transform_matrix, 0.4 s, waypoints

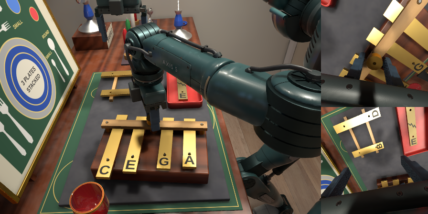R 546 -300 221, 1 0 -100, -96 27 -1, 110. L 509 -66 96, 1 0 -100, -10 99 0, 40. Base. Camera 543 380 504, -10 -76 -64, -98 17 -6
right matrix: -0.270 -0.963 0.009 0.546 -0.963 0.270 -0.001 -0.300 -0.002 -0.009 -1.000 0.221; gripper: 0.110
left matrix: -0.995 -0.103 0.007 0.509 -0.103 0.995 0.000 -0.066 -0.007 -0.001 -1.000 0.096; gripper: 0.040
base: 0.000 0.000 0.000

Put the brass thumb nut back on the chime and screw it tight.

left matrix: -0.566 -0.824 0.009 0.509 -0.824 0.566 0.000 -0.066 -0.005 -0.007 -1.000 0.096
